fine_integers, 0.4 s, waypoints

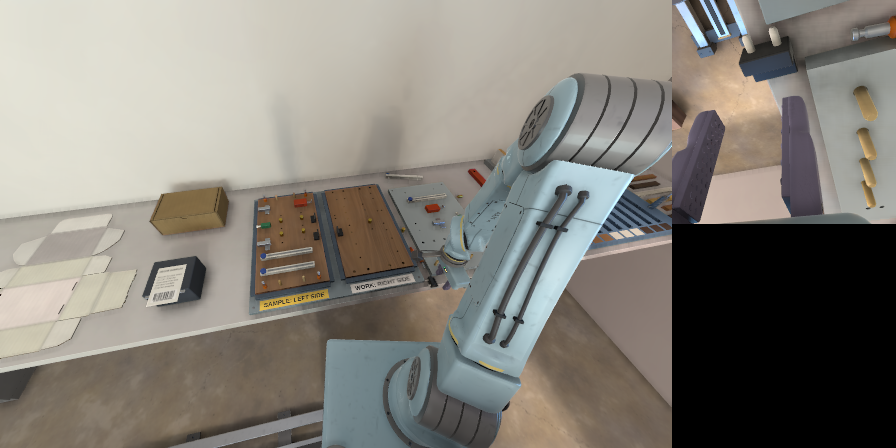R 366 -117 33, 0 0 -100, 99 16 0, 37. Base. Head 2 49. Camera 18 187 656, 65 2 -76, 3 -100 0
36605,-11680,3254,20362,23892,-5,3739,0,0,0,263,8625

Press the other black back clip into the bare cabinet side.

37728,-8708,4000,21345,23010,-4,4399,-2,-16,0,247,8619
